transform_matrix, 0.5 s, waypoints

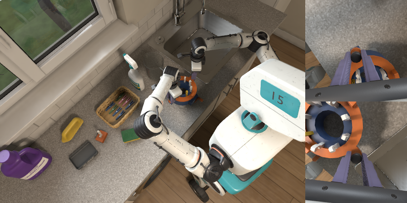R 479 -83 111, 0 0 -100, 76 -65 0, 25. L 444 110 111, 0 0 -100, 99 -10 0, 25. Base. Camera 39 439 1211, 37 -20 -91, -60 -79 -8
right matrix: 0.646 0.764 -0.002 0.479 0.764 -0.646 0.003 -0.083 0.001 -0.004 -1.000 0.111; gripper: 0.025
left matrix: 0.104 0.995 0.002 0.444 0.995 -0.104 -0.001 0.110 -0.001 0.002 -1.000 0.111; gripper: 0.025
base: 0.000 0.000 0.000

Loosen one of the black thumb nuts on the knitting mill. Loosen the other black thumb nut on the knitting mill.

right matrix: 0.647 0.763 -0.002 0.479 0.763 -0.647 0.003 -0.083 0.000 -0.004 -1.000 0.111; gripper: 0.040
left matrix: 0.102 0.995 0.002 0.444 0.995 -0.102 -0.002 0.110 -0.001 0.002 -1.000 0.111; gripper: 0.040
